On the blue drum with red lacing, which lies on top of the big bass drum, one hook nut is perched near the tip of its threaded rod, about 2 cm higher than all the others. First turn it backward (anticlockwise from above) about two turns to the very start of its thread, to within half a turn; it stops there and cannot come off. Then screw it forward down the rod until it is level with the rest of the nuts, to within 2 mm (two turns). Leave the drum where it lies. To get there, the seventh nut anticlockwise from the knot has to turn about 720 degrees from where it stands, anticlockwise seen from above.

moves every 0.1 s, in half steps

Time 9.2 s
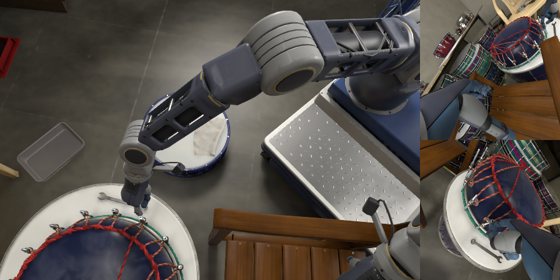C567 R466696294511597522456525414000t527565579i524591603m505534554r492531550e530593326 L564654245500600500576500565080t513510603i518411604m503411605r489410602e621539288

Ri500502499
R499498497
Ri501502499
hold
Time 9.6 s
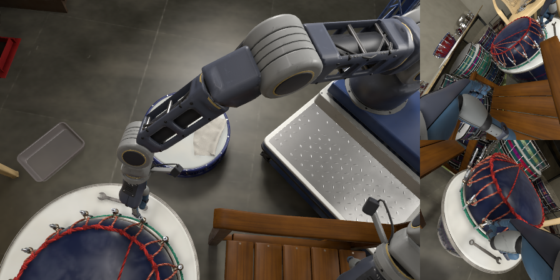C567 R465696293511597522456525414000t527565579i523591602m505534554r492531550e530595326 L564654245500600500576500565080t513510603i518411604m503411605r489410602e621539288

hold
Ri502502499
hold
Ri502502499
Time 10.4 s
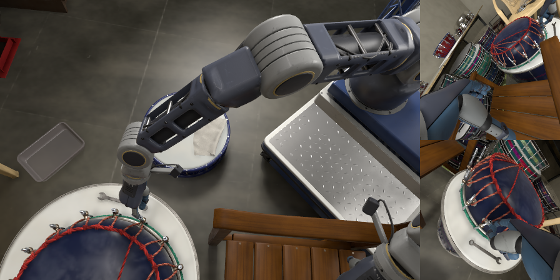C567 R465695292511597522456525414000t527565579i523592602m505534554r492531550e530595325 L564654245500600500576500565080t513510603i518411604m503411605r489410602e621539288

R504498484
R509498484i503502499
R513498490
R517498496i502500500
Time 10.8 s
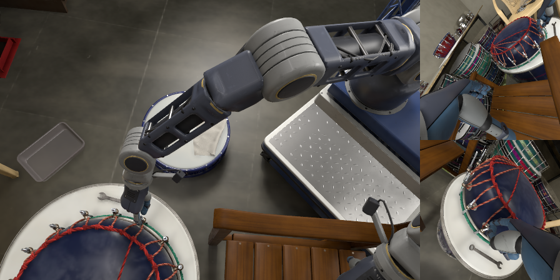C567 R466696290511597522456524414000t527565579i526595600m505534554r492531550e531595324 L564654245500600500576500565080t513510603i518411604m503411605r489410602e621539288

R516496502
R514496508i499498501
R510498513i498497501
R507498516i498498501
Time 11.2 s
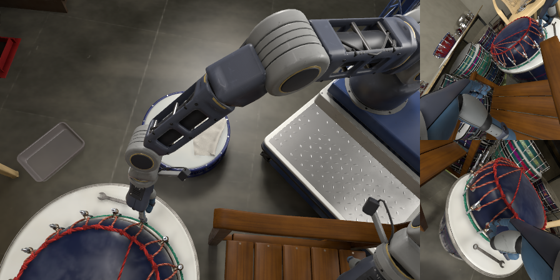C567 R469696291511597522456524413000t527565579i525593601m505534554r492531550e532592325 L564654245500600500576500565080t513510603i518411604m503411605r489410602e621539288

R500496517
R494496515i499499501
R487498512i499500500
R483498510
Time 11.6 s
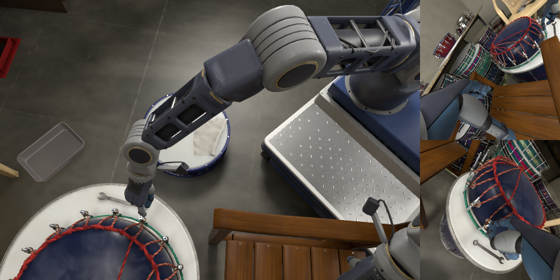C567 R467695294511597522456524413000t527565579i525591602m505534554r492531550e531592327 L564654245500600500576500565080t513510603i518411604m503411605r489410602e621539288

R481498503
R485498494
R489498491
hold
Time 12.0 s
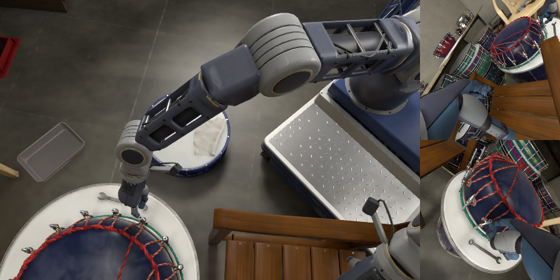C567 R464695293511597522456524413000t527565579i524592602m505534554r492531550e530595326 L564654245500600500576500565080t513510603i518411604m503411605r489410602e621539288

R500498500
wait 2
R506498502
R513498505
R517496505
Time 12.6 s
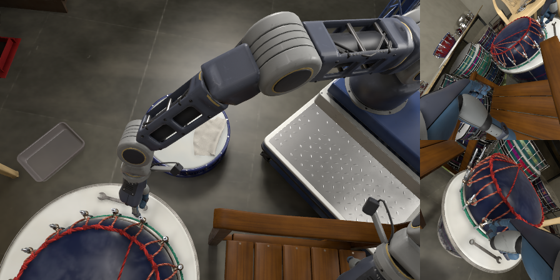C567 R465695294511597522456524413000t527565579i524592602m505534554r492531550e530594327 L564654245500600500576500565080t513510603i518411604m503411605r489410602e621539288

R519496501
R519498495i502500500
R515498489
R508498486i502501500
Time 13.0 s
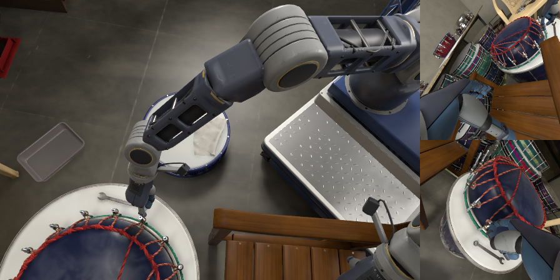C567 R469695293511597522456524413000t527565579i524590602m505534554r492531550e531591327 L564654245500600500576500565080t513510603i518411604m503411605r489410602e621539288

R504498484
R497498486i501503499
R491498490i500502499
R488498493i499501500
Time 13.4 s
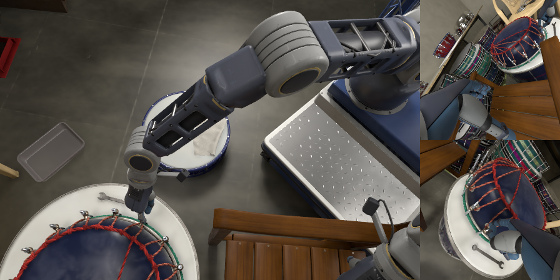C567 R469695290511597522456524413000t527565579i525592602m505534554r492531550e531593325 L564654245500600500576500565080t513510603i518411604m503411605r489410602e621539288

R486498498
R485498505i498500500
R487498512i498500500
R494498515e500504500
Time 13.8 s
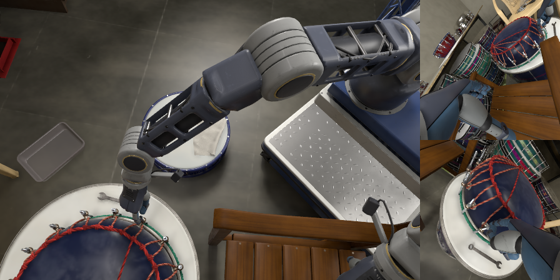C567 R465695290511597522456524413000t527565579i524595601m505534554r492531550e530595325 L564654245500600500576500565080t513510603i518411604m503411605r489410602e621539288

R500498517i499498501
R505498515
R509498515
R516498509i501497501
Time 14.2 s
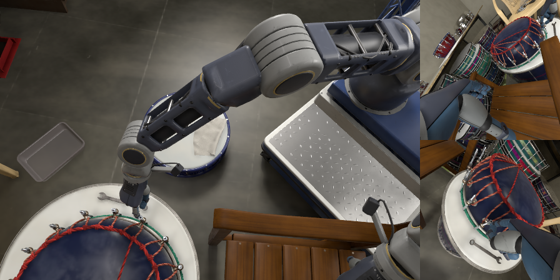C567 R465695293511597522456524414000t527565579i523594601m505534554r492531550e531594326 L564654245500600500576500565080t513510603i518411604m503411605r489410602e621539288

R519498501
R517498494i502498500
R515498491i502499500
R508496486
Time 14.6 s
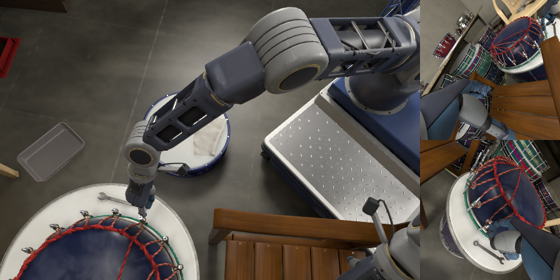C567 R469696293511597522456524413000t527565579i524590603m505534554r492531550e531591326 L564654245500600500576500565080t513510603i518411604m503411605r489410602e621539288

R502496484i501501499
R497498486i500502499
R492498488
R488498493i499503499
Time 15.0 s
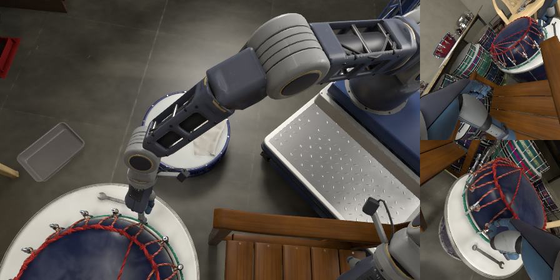C567 R468696290511597522456524413000t527565579i525590602m505534554r492531550e532593324 L564654245500600500576500565080t513510603i518411604m503411605r489410602e621539288

R485498500i499503500
R485498505i498502500
R487498510
R494498515i498499500
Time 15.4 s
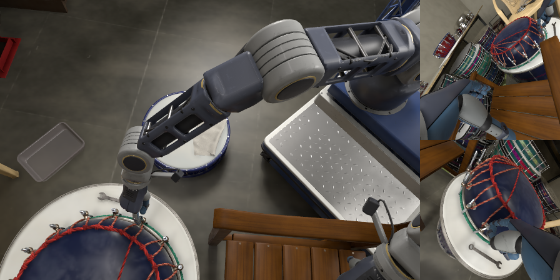C567 R465696290511597522456524413000t527565579i524595601m505534554r492531550e531595324 L564654245500600500576500565080t513510603i518411604m503411605r489410602e621539288

R500498517
R505498515i500498501
R510498513i501496502
R516498509
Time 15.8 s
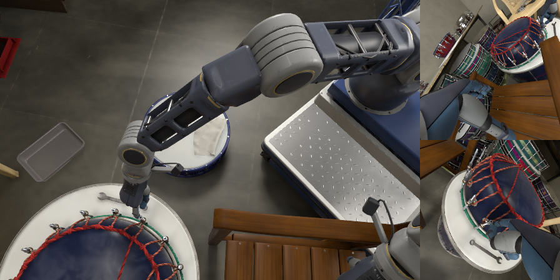C567 R466696294511597522456524414000t527565579i522594602m505534554r492531550e531594326 L564654245500600500576500565080t513510603i518411604m503411605r489410602e621539288

R518498503i502497501
R517498496
R513498490
R508498486i500501499
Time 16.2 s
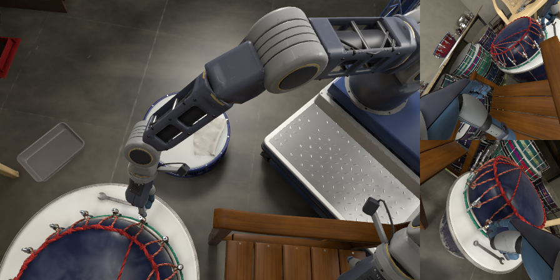C567 R469696293511597522456524413000t527565579i524590603m505534554r492531550e531592326 L564654245500600500576500565080t513510603i518411604m503411605r489410602e621539288

R503498486i500502499
R497498486i500503499
R492498488
R488498493i499502499
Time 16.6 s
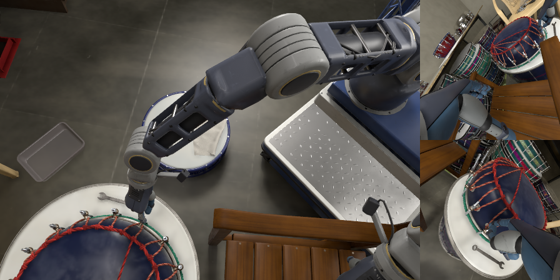C567 R468696290511597522456524413000t527565579i525592602m505534554r492531550e532593324 L564654245500600500576500565080t513510603i518411604m503411605r489410602e621539288

R486498498
R485498505
R487498510
R494498515
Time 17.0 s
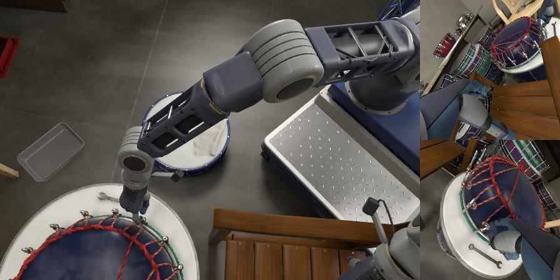C567 R466696290511597522456524413000t527565579i525595601m505534554r492531550e531596324 L564654245500600500576500565080t513510603i518411604m503411605r489410602e621539288

R498498516i499499501
R501498513
Ri500498501
Ri501496502
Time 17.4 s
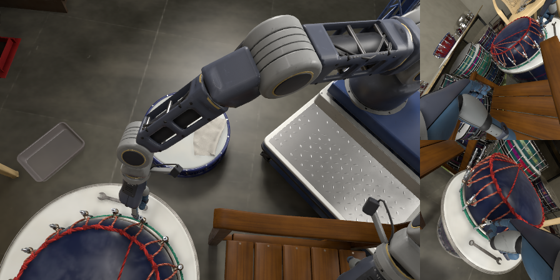C567 R465696293511597522456524413000t527565579i523595601m505534554r492531550e530595326 L564654245500600500576500565080t513510603i518411604m503411605r489410602e621539288

hold
Ri501496501
R506498502
R510498506i502499500
